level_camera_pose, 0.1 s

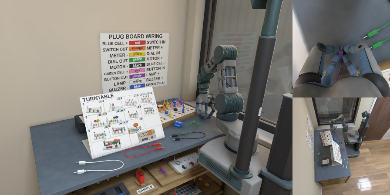R 409 588 1312, 8 97 -23, -90 17 41, 24, tips 0 -24 158, 24 0 158, 0 19 158, -19 0 158. Base. Camera 610, 1 33 94, 100 -2 0
R602647578508597477410517541024t500500500i500500500m500500500r500500500 B500500500

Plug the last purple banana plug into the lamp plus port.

R602647578508597477410517540021m499497499r502501500
